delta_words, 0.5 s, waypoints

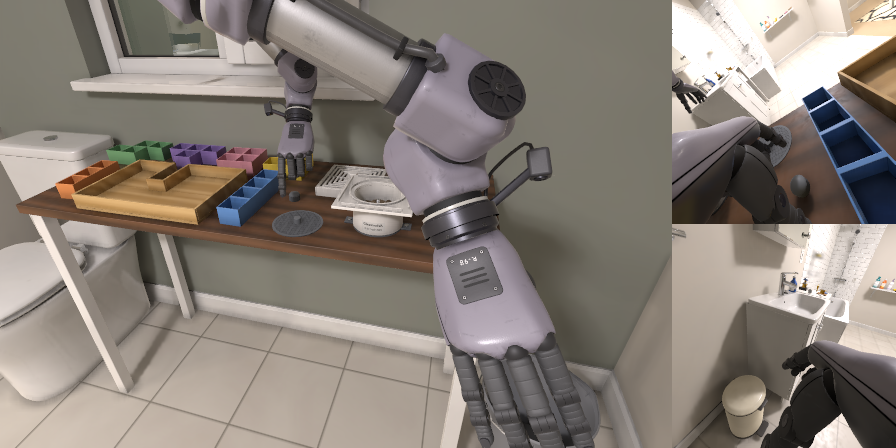R 169 293 223, 43 90 -5, -11 0 -99, 96, tips 15 -12 123, 26 105 124, 5 106 125, -16 106 122, -40 102 103. L -118 377 841, 0 100 0, 11 0 99, 64, tips 15 6 124, 26 -102 125, 5 -44 74, -11 -40 66, -27 -38 59. Base. Camera 427, -2 51 86, 100 3 0

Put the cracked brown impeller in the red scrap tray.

R right 0t500500500 L right 40 up 30 near 20 ccw 6 close 29t500479500i498519500m500500500r500500500l500500500 B501500500
